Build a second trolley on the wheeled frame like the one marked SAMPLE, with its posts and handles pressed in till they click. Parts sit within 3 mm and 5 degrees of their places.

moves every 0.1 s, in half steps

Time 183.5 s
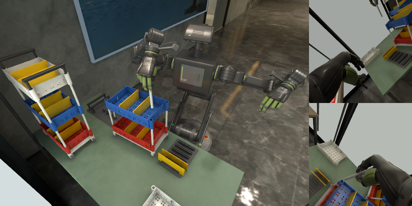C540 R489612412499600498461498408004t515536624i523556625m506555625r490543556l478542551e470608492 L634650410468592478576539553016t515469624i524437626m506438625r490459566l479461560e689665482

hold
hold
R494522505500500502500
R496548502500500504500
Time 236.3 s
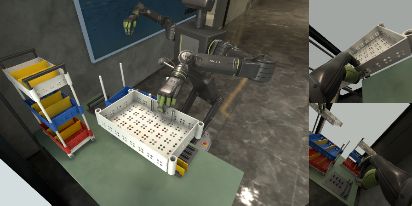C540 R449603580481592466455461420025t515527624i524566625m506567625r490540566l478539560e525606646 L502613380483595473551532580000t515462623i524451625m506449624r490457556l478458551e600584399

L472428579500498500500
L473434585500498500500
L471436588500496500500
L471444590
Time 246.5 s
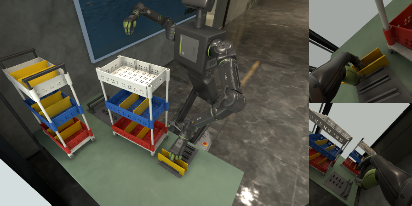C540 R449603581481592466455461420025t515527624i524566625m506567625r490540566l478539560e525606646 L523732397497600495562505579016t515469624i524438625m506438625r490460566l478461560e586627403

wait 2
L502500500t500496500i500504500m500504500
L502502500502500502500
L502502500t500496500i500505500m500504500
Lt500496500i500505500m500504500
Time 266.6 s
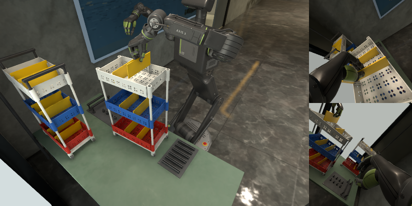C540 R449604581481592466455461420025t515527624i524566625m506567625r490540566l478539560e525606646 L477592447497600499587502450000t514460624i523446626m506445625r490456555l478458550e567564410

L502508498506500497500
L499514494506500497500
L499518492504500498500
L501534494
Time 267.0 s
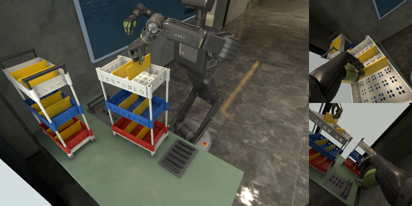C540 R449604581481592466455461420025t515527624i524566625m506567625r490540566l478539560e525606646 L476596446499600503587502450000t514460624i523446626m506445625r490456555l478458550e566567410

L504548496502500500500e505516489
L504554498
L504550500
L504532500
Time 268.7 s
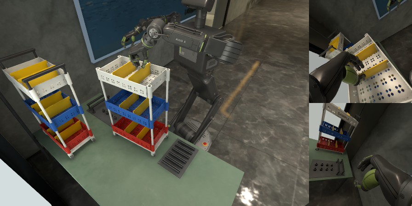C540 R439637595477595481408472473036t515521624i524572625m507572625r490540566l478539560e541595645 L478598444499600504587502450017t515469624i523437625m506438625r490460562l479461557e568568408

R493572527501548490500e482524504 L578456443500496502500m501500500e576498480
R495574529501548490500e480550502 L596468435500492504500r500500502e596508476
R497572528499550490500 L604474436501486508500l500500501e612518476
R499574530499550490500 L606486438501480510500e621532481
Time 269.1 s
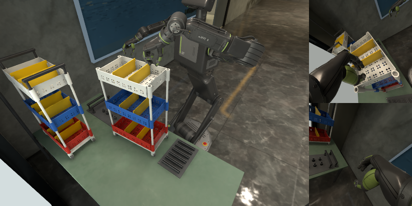C540 R438653601479597488402480508036t515521624i524572625m506572625r490540566l478539560e537603646 L497591432495600504589506455016t515469624i523437625m507438625r490460566l479461559e588570403

R501574530501550490500 L606492440501476512500e624540491
R505574528501550490500 L608496442501476512500e623550499
R509574527499548490500 L607502444501478512500e617560507
R513574527499548490500 L607506444503478512500e615566518
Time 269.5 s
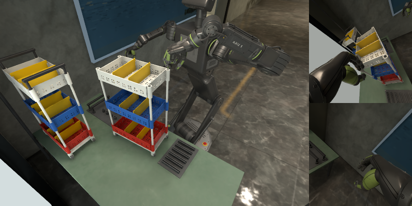C540 R439668607483598494409486538036t515521624i524572625m506572625r490540566l478539560e531612645 L516590421486599503594514470016t515469624i523437625m507438625r490460566l479461560e615581403

R515568523501544490500 L609512446503476512500
R512556519501536492500 L609516448501476512500
R507532511499522494500 L609520450501478512500
R502510504 L607524452501478512500
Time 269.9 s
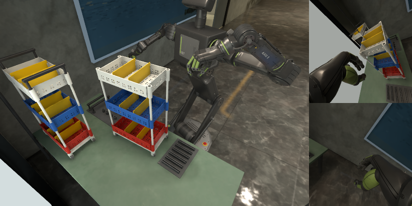C540 R442682612488599498424492564036t515521624i524572625m507572625r490540566l478539560e525617644 L542594409475597501596525489016t515469624i523437625m507438625r490460566l479461560e637598411

R500500500 L608526454501476512500
L606528454501476512500
L598528457501478510500e547574561
L590526462503480510500e532564555
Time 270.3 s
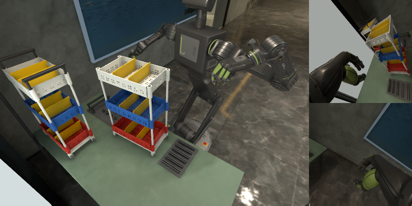C540 R442682612489599498424492564036t515521624i524572625m507572625r490540566l478539560e524616644 L565600400466594497594534505016t515469624i523437625m507438625r490460566l479461560e650615424

L573522468503484508500e523550546
L556518476501488506500e514534535
L529510485
L507502493500498500500
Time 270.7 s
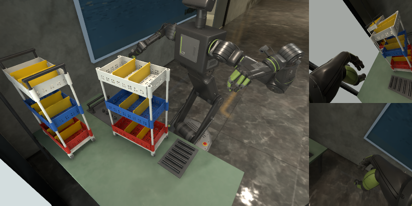C540 R442682612489599498424492564036t515521624i524572625m507572625r490540566l478539560e524616644 L577603395461592494591539514016t515469624i523437625m507438625r490460566l479461560e654624432

hold
hold
hold
hold
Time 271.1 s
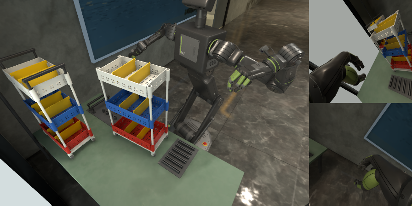C540 R442682612489599498424492564036t515521624i524572625m507572625r490540566l478539560e524616644 L577603395462592494591539514016t515469624i523437625m507438625r490460566l479461560e654623432

R500500498 L494500501
L492500499
R498500498
hold
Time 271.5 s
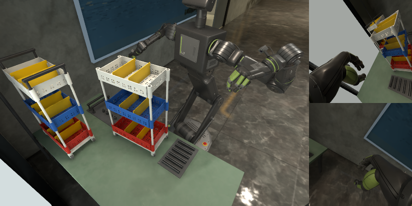C540 R442682612489599498424492564036t515521624i524572625m507572625r490540566l478539560e524616644 L577604395462592494591539514016t515469624i523437625m507438625r490460566l479461560e654623432

R498500498
hold
B500499503
B500495511
B501489524
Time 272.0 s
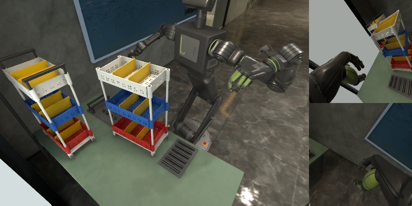C540 R440682610489599498422492562036t515521624i524572625m507572625r490540566l478539560e522616644 L579604395462592494591539516016t515469624i523437625m507438625r490460566l479461560e655623434

B501483538
B501478551
L492496505 B502474561
B503470568
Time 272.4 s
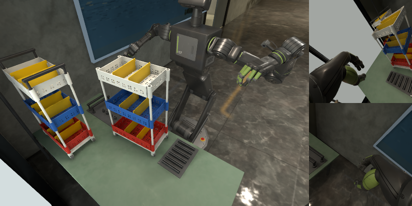C540 R422682596489599496413492549036t515521624i524572625m507572625r490540566l478539560e500616643 L593603407463592488587539530016t515469624i523437625m507438625r490460566l479461560e661623453

B503468573
B503468575
B503468575
B503469573
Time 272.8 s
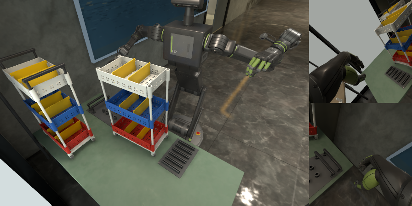C540 R401682572490599494405492529036t515521624i524572625m507572625r490540566l478539560e467616635 L610603425467592480578539549016t515469624i523437625m507438625r490460566l479461560e666623485

B503471568
B502474560
B501478549
B501484537
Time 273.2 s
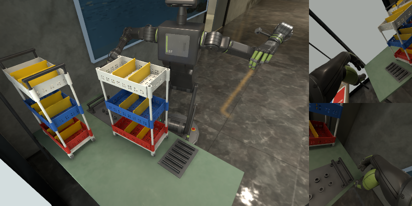C540 R388682551492599493401493513036t515521624i524572625m507572625r490540566l478539560e442616623 L619603441471592474569539561016t515469624i523437625m507438625r490460566l479461560e664623512

B501490524
B500495511
hold
hold
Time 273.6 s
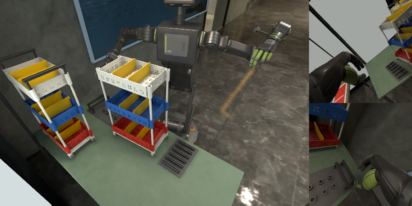C540 R387682547492599492401492510036t515521624i524572625m507572625r490540566l478539560e436616620 L621604444472592474567539563016t515469624i523437625m507438625r490460566l479461560e663623519

hold
hold
hold
R484492480502508498500
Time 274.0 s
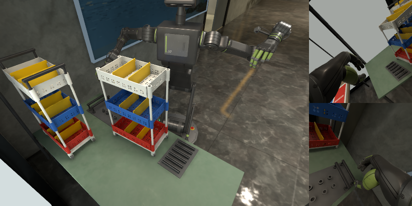C540 R387682547492599493401493510036t515521624i524572625m506572625r490540566l478539560e436616620 L621603444472592474567539563016t515469624i523437625m507438625r490460566l479461560e663623519

R467484459502514498500
R451480441502520496500e417466424
R443484436503526494500e405438402
R439508436503530494500e409434383
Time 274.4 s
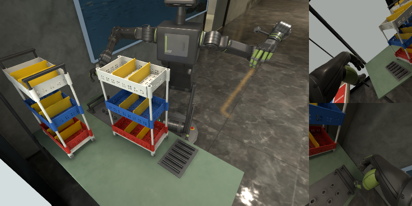C540 R376679535494600495404496527036t515521624i524572625m506572625r490540566l478539560e421610605 L621604444472592474567539563016t515469624i523437625m507438625r490460566l479461560e663623519

R442538446504532496500e424448375
R465570478504532496500
R491594511503532494500
R505604532503532494500e479508432 Le500498500
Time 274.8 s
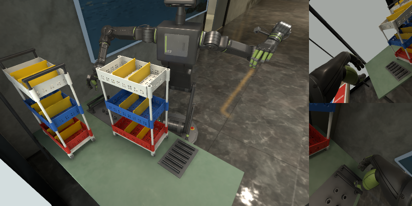C540 R370695532497600499413498549036t515521624i524572625m506572625r490540566l478539560e409602582 L620604443472592474567539563016t515469624i523437625m507438625r490460566l479461560e663623519

R512602535503532494500e487524439
R516602533504526496500e492536447
R513590525502516498500e495534450
R506570515
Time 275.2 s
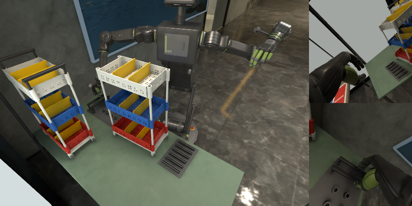C540 R373713538500600501421499561036t515521624i524572625m506572625r490540566l478539560e407608570 L620603444472592474567539563016t515469624i523437625m507438625r490460566l479461560e663623519

R503554506
R502530504
hold
hold
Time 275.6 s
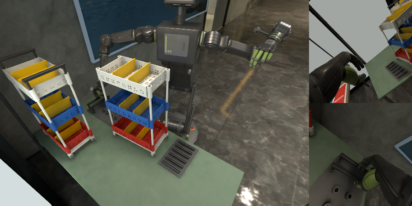C540 R373721539500600501421499562036t515521624i524572625m506572625r490540566l478539560e407612565 L620604444472592474567539563016t515469624i523437625m507438625r490460566l479461560e663623519

hold
hold
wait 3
R500520502
R502542502502502500500
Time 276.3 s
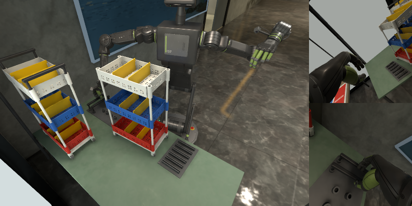C540 R373722539500600501421499562036t515521624i524572625m506572625r490540566l478539560e407612564 L621604444472592474567539563016t515469624i523437625m507438625r490460566l479461560e663623519

R502548502
R500540500
R500522500
hold
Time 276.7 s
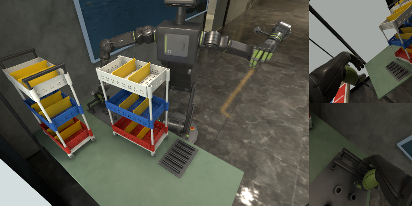C540 R373731539500600502422499562036t515521624i524572625m506572625r490540566l478539560e408618559 L620604444472592474567539563016t515469624i523437625m507438625r490460566l479461560e663623519

hold
R502500500t500505500i500496500m500495500
hold
R500502500i500496500m500495500
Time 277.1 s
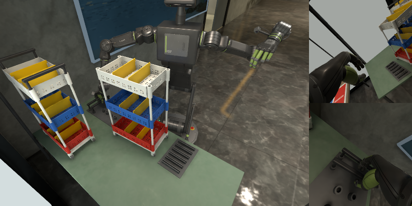C540 R373731539500600502422499562030t515524624i524570625m506569626r490540566l478539560e408618558 L621604444472592474567539563016t515469624i523437625m507438625r490460566l479461560e663623519

R500502500t500504500i500496500m500494500
Rt500503500i500496500m500495500
R500500500t500503500i500496500m500494500
Rt500504500i500496500m500494499
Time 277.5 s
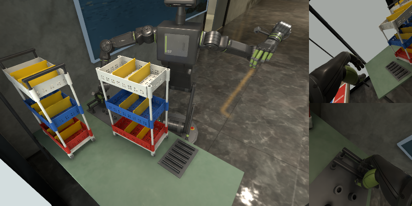C540 R373731539500600502422499562021t515528624i524565625m506563626r490540566l478539560e408619558 L620604444472592474567539563016t515469624i523437625m507438625r490460566l479461560e663623519

Rt500504500i500496500m500494500
Rt500504500i500496500m500495500
Rt500499500i500496500m500500499
R500498500i500496500m500501499
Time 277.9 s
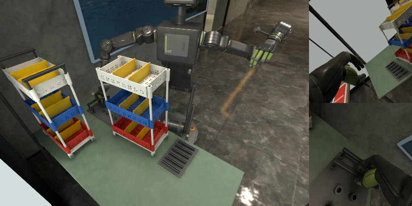C540 R373731539500600502422499562016t515529625i524560625m507560626r490540566l478539560e408619558 L621604444472592474567539563016t515469624i523437625m507438625r490460566l479461560e663623519

R500486500i500496500
R500470502498498498500t500503500i499500500m500499500
R500450502498494500500t501514496i499496498m499494498r500500499l500500499
R500432500500490500500t502524492i498492496m499490495r500500497l501500497
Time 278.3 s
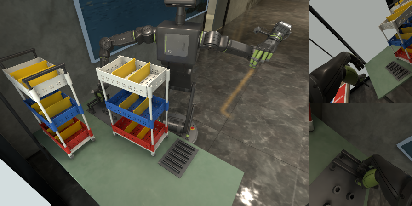C540 R373726539500600501421500561015t515529625i523559625m507560625r490540566l478539559e407615563 L620604444472592474567539563016t515469624i523437625m507438625r490460566l479461560e663623519

R500410498500478500500t503529489i498486495m499487494
R498392496500466500500i498486495r500500497
R497380492500460500500m499487494r500500497l501500498
R497372486500458500500l501500498
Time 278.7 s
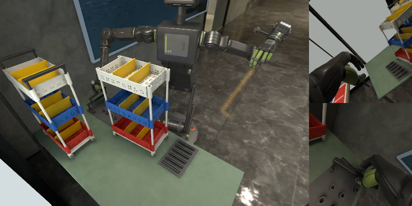C540 R373704538500600501409500542012t515532624i524559625m506559625r490540562l479539556e408604581 L620604444472592474567539563016t515469624i523437625m507438625r490460566l479461560e663623519

R496372482500456500500r500500497l500500498
R498372480500456500500r500500497l500500498
R497372476500456500500e536486571
R499372472500456500500r500501497l500501498e534494557
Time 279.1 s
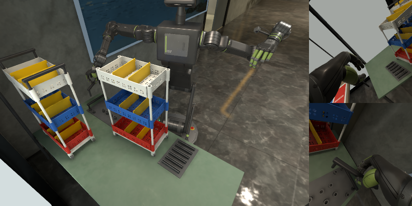C540 R372677534500600501401500512012t515532624i524559625m506559625r490540559l479539554e416598598 L621604444472592474567539563016t515469624i523437625m507438625r490460566l479461560e663623519

R501376468500456500500e527498541
R504376465500456500500
R506376461500456500500r499501499l500501499
R510380459500456500500
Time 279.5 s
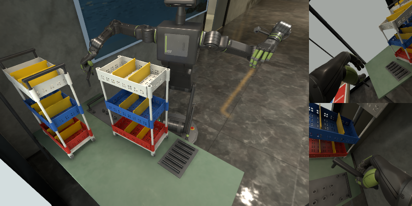C540 R373650526500600501402500480012t515532624i524559625m506559625r490541557l479541552e420597605 L621603444472592474567539563016t515469624i523437625m507438625r490460566l479461560e663623519

R513380454500456500500
R519382450500456500500t502526490r500502499l500501499
R524384447500456500500e473508459
R528388445500456500500
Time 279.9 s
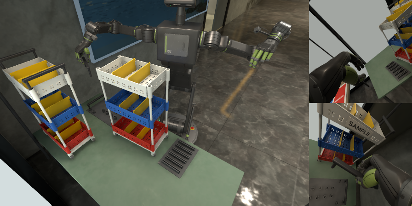C540 R377625516500600500414500449012t515532624i524559625m506559625r490542556l478542551e416598599 L621604444472592474567539563016t515469624i523437625m507438625r490460566l479461560e663623519

R534392440500456500500
R541396437502456500500
R551400434500456500500
R557406431500458500500
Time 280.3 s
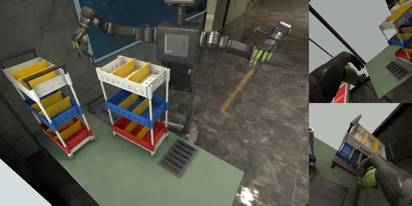C540 R386602503500600500435500424012t515532624i524559625m506559625r490543556l478542551e409596584 L620603444472592474567539563016t515469624i523437625m507438625r490460566l479461560e663623519

R565414429500458500500
R571420428500456500500e486468407
R579428427500456500500e494460410
R583434427500458500500
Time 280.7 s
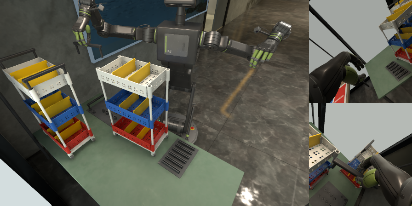C540 R401585487500600500463500407012t515532624i524559625m506559625r490543556l478542551e406590563 L620604444472592474567539563016t515469624i523437625m507438625r490460566l479461560e663623519

R591444428500458500500
R595452429498456500500
R599464429500456500500
R601470431500458498500i497486494
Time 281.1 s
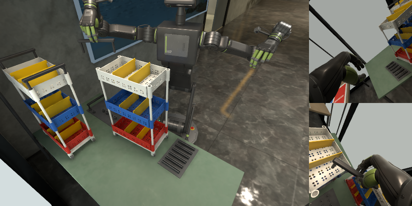C540 R418576474500600501490500400012t515532624i524559625m506559625r490543556l478542551e409582544 L621604443472592474567539563016t515469624i523437625m507438625r490460566l479461560e663623519

R605476432498458498500
R608482436498458500500e530478426
R610490438500456500500e536478426
R610496440500456500500
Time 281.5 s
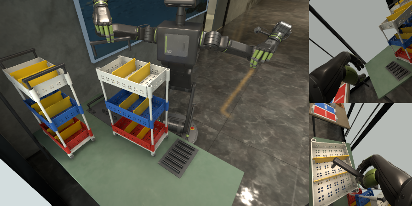C540 R444571457500600501526501403012t515532624i523559625m506559625r490543556l478542551e416577527 L621604443472592474567539563016t515469624i523437625m507438625r490460566l479461560e663623519

R610504440498458498500
R611508444498458498500
R611514446498456500500
R611520450500456500500
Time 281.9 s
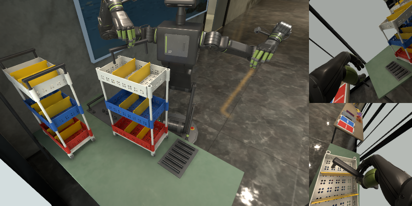C540 R469574444500600500556500417012t515532624i523559625m506559625r490543556l478542551e427576510 L621604443472592474567539563016t515469624i523437625m507438625r490460566l479461560e663623519

R611524452500458498500e561502435
R610528454498458498500e564502441
R596530461498462500500
R579532469498468500500
